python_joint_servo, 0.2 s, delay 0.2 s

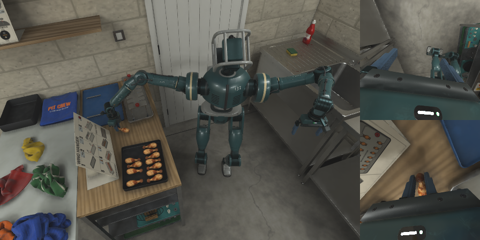R joints -8 108 -57 60 -29 53 29, 184 -755 856, 0 0 -100, -100 1 0, 23. L joints -1 111 16 110 115 -95 24, 351 411 1099, 0 0 -100, 0 -100 0, 110. Torso joints 378. Base. Camera 1118 -125 1998, -67 -12 -73, -11 99 -6
right.servo_j([-0.145, 1.881, -1.000, 1.039, -0.500, 0.925, 0.504])
right.gripper.move(0.023)
left.servo_j([-0.026, 1.941, 0.277, 1.915, 2.004, -1.665, 0.423])
left.gripper.move(0.110)
torso.move(0.378)
base.move(0.000, 0.000, 0.000)

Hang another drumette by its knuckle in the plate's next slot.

right.servo_j([-0.011, 2.127, -1.153, 1.268, -0.431, 0.922, 0.450])
right.gripper.move(0.022)
left.servo_j([-0.024, 1.940, 0.276, 1.916, 2.004, -1.666, 0.423])
